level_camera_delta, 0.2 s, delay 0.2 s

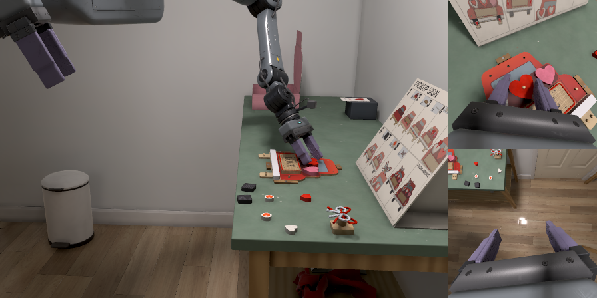R -248 95 687, 43 90 6, 16 -1 -99, 94. L 263 426 1279, 46 75 -46, -71 0 -71, 49. Camera 456, 0 30 95, 100 0 0

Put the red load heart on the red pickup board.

L500502500500500500515
